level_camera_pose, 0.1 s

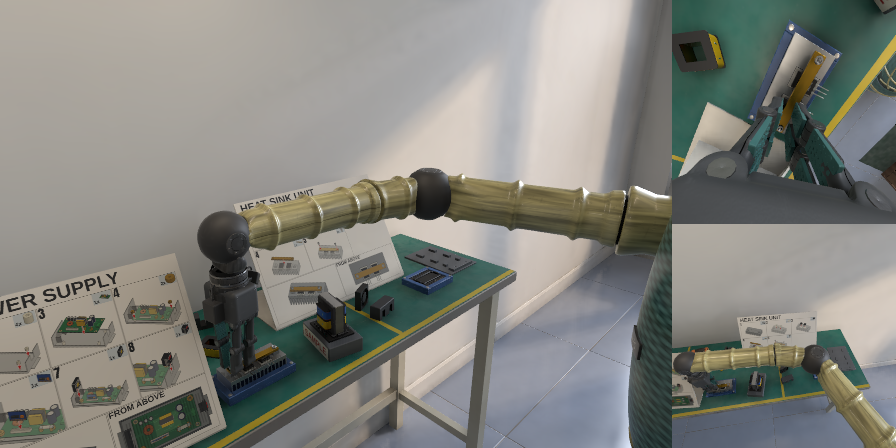R -189 497 702, 0 100 0, 79 0 -61, 15. Base. Camera 566, -1 33 94, 100 2 0
R453624426500600500579500439015 B500500500

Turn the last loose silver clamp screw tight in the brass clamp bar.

R452625426500600500594500467015
